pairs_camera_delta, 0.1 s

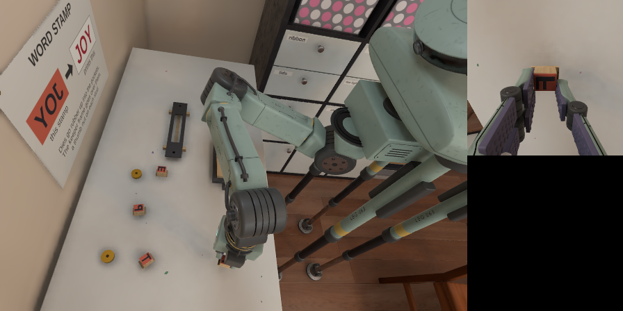R -12 223 574, -19 57 80, -96 -28 -3, 23. Base. Camera 658, 18 -57 -80

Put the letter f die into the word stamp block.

position x=+2 y=-26 z=-2 rotation rx=-2.2 ry=+6.8 rz=+9.6 grip=-11 | base forward=+0 left=+0 turn_left=+0.0
